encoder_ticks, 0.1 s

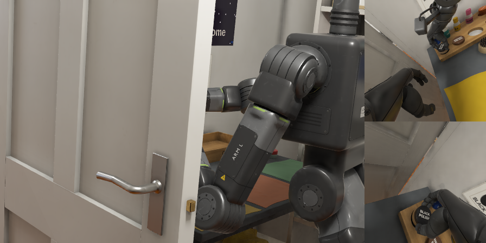R joints 65 -3 -74 51 42 -52 29, 604 100 56, 2 1 -100, 88 48 2, 45, tips 16 14 124, 24 74 126, 7 76 125, -10 43 56, -22 42 51. L joints 12 18 -10 127 9 -98 22, 418 222 101, 0 0 -100, -100 -7 0, 57, tips 15 -11 124, 24 -83 125, 6 -83 126, -10 -40 66, -21 -39 60. Torso joints 350. Base. Camera -520 1343 537, 57 -80 -20, -80 -59 8
2789,2018,1211,2627,2530,1461,2374,45,16,14,124,24,74,126,7,76,125,-10,43,56,-22,42,51,2182,2257,1932,3488,2154,933,2298,57,15,-11,124,24,-83,125,6,-83,126,-10,-40,66,-21,-39,60,350,0,0,2048

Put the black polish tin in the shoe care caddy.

2799,2028,1182,2638,2546,1469,2392,31,17,33,121,23,66,124,6,66,123,-10,43,55,-21,41,51,2183,2257,1932,3488,2155,932,2298,57,15,-11,124,24,-83,125,6,-83,126,-10,-40,66,-21,-39,60,350,0,0,2048
